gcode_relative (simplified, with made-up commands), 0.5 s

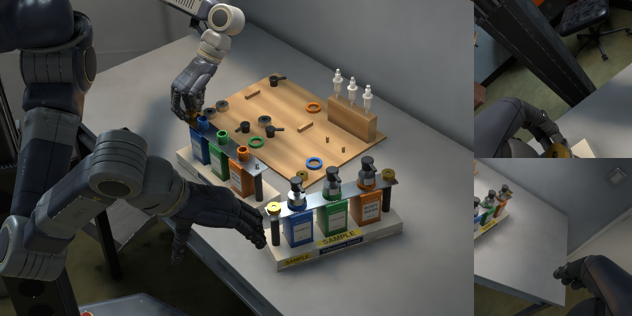R 272 -521 384, 0 0 -100, 98 20 0, 96, tips 15 -12 123, 21 106 124, 4 106 125, -13 107 122, -28 104 102. L 311 166 145, 0 0 -100, 91 41 0, 21, tips 16 -29 124, 24 -65 125, 6 -65 125, -9 -40 59, -21 -39 54. Base. Camera 212 -1287 1160, 11 77 -63, 98 -19 -7

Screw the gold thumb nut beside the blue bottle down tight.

T1 G91 G1 X-0.2 Y-0.8 Z-0.3
T2 G91 G1 X-0.4 Y-0.5 Z0.1 A-0.1 B0.1 C-37.2 S26.2
T2 M100 (thumb) 0.5 14.9 3.3
T2 M100 (index) 0.9 -8.9 1.2
T2 M100 (middle) 0.5 -9.6 1.9
T2 M100 (ring) 0.2 0.2 1.1
T2 M100 (little) -0.4 -0.1 0.6
